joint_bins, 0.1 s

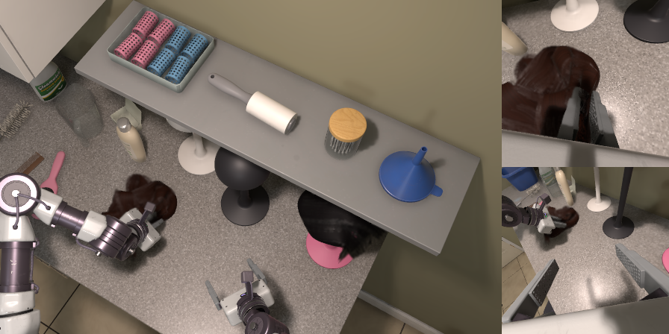R joints 128 58 -109 134 -37 4 117, 473 -92 222, 41 67 -62, 85 -53 0, 104. L joints 114 35 -120 130 -70 -34 160, 544 206 56, 63 5 -78, -27 -92 -28, 15. Torso joints 696. Camera 242 -297 1473, 37 22 -90, 50 -87 -1

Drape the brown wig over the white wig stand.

128 128 128 128 128 128 128 255 137 139 128 128 135 137 117 21 128
